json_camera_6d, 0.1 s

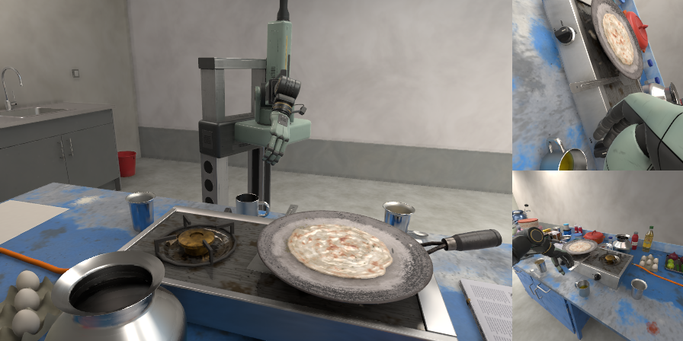R 46 -47 1065, -43 83 36, 14 46 -88, 57, tips 15 11 124, 21 83 126, 4 83 125, -12 83 122. Camera 496, 1 -95 -31
{"arm": {"position": [0.046, -0.047, 1.065], "rotation": [0.891, 0.327, 0.314, 0.141, 0.458, -0.877], "gripper": 0.057, "thumb": [0.015, 0.011, 0.124], "index": [0.021, 0.083, 0.126], "middle": [0.004, 0.083, 0.125], "ring": [-0.012, 0.083, 0.122]}}

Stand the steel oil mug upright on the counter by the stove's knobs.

{"done": true}
